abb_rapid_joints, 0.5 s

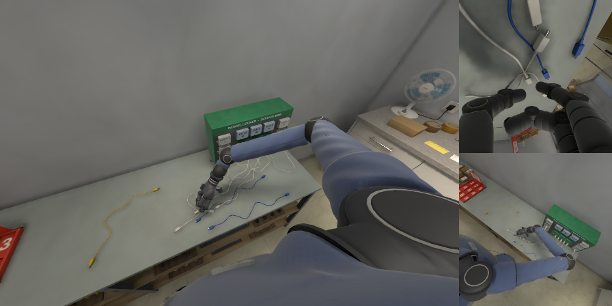R joints 62 44 -100 107 -41 7 -24, 542 -21 65, -23 63 -74, -93 8 35, 0, tips 0 -29 170, 15 9 177, -15 -25 119. Torso joints 931. Base. Head -24 47. Camera 131 -38 926, 62 -27 -73, -40 -92 0
MoveAbsJ [62.2,43.7,-100.2,106.7,-40.9,6.5,-23.9], vmax, fine, tool0;
g_MoveTo 0.0;
Set_thumb [0.0,-28.7,170.3];
Set_index [15.2,9.4,177.5];
Set_middle [-15.2,-25.4,119.2];
Set_torso [931.2];
Set_base [0.0,0.0,0.0];
Set_head [-23.6,46.9];

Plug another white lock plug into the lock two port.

MoveAbsJ [62.0,43.5,-100.2,106.4,-40.8,6.7,-24.0], vmax, fine, tool0;
g_MoveTo 0.1;
Set_thumb [0.0,-29.4,170.5];
Set_index [15.2,10.1,178.0];
Set_middle [-15.2,-25.4,119.4];
Set_base [0.1,0.0,0.0];
